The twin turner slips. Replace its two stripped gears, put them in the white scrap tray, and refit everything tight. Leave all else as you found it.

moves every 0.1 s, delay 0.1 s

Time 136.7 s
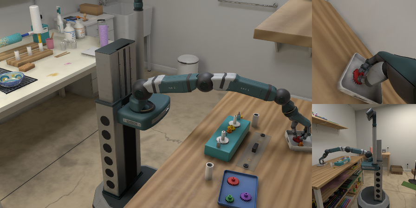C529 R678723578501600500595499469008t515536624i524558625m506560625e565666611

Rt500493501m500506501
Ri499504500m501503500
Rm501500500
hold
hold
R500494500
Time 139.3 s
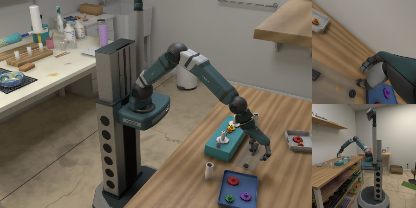C529 R610713526501600500573499432027t515526624i524568625m507568625e528624598

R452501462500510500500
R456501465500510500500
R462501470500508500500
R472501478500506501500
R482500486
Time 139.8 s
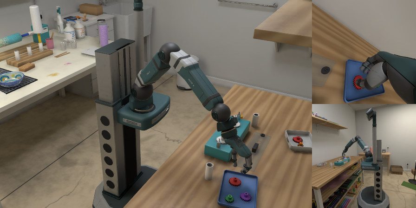C529 R587714508500600500560500420027t515526624i524568625m507568625e519623593

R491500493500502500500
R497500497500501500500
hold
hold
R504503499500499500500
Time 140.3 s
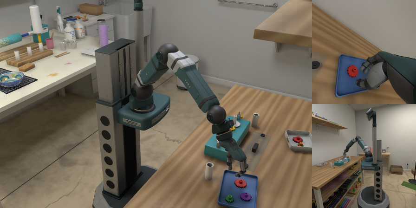C529 R583714504500600500557500418027t515526624i524568625m507568625e518623591

R509508497
R516516494500498500500
R519520493t501505500i500495500m500496500
R513520495
R505515498t500505500m500496500
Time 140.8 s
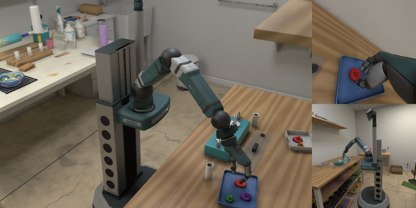C529 R587718502500600500559500419027t515526624i524568625m507568625e522628587

R501508500t500504500i500495500m500496500
Rt500504500i500495500m500496500
Rt500504500i500495500m500496500
Rt500504500i500495500m500496500
Rt500504500i500495500m500496500
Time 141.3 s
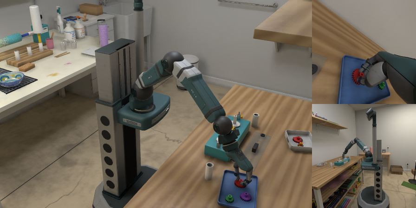C529 R590724502500600500559500419011t515533624i524559625m507561625e524630586

Rt500499500m500495500
R500497500t500502499i500498499m500499500
R500495500t501508497i499497498m500498498
R500494500t501514496i499496498m499497498
R500494500t501514495i499495498m499496497
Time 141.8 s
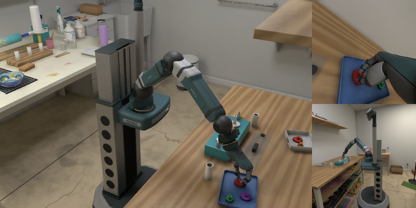C529 R590723502500600500559500419008t515534624i524556625m507558625e523630586

Rt501512496
Ri498494498m500495498
Rt501510497
Ri498493498
R500499500
